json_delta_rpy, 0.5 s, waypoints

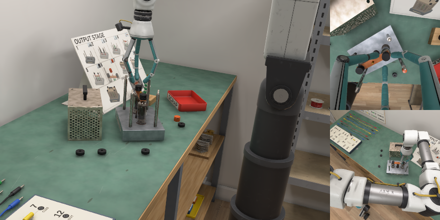R 478 -307 169, 0 0 -100, -46 -89 0, 33, tips 0 -23 200, 20 11 200, -20 11 200. Base. Camera 8 906 560, 27 -89 -36, -94 -32 9

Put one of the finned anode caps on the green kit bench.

{"arm": {"position": {"x": 0.1, "y": -0.1, "z": -28.6}, "rotation": {"roll": -0.2, "pitch": -0.3, "yaw": -0.3}, "grip": 0.14, "thumb": {"thumb_x": 0.0, "thumb_y": 6.4, "thumb_z": -1.5}, "index": {"index_x": -6.6, "index_y": -3.7, "index_z": -1.5}, "middle": {"middle_x": 6.7, "middle_y": -3.7, "middle_z": -1.5}}, "base": {"forward": -0.1, "left": -0.1, "turn_left": 0.0}}
